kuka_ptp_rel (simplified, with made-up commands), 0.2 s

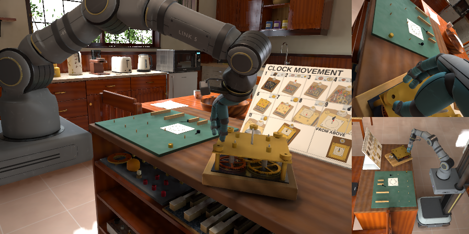R joints 50 52 -18 62 46 89 -127, 372 -361 127, 0 0 -100, 59 81 0, 31, tips 13 18 104, 20 62 105, 5 62 105. Torso joints 593. Base. Camera -99 -719 323, 65 71 -26, 74 -67 1

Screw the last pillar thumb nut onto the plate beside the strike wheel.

GRIP(25.6)
SET_thumb({thumb_x -1.0, thumb_y -10.8, thumb_z 1.9})
SET_index({index_x 0.5, index_y 6.1, index_z 0.6})
SET_middle({middle_x 0.0, middle_y 4.6, middle_z 1.8})
